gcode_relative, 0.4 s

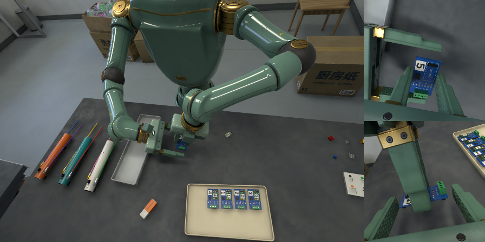R 547 169 68, -24 85 -47, 97 26 -2, 82. L 546 175 85, 9 -37 -92, -24 89 -38, 34. Camera 820 384 664, -49 -34 -80, -36 92 -17

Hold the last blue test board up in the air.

T2 G91 G1 X0.6 Y-1.8 Z-4.2 A0.0 B0.0 C0.0 S0.5
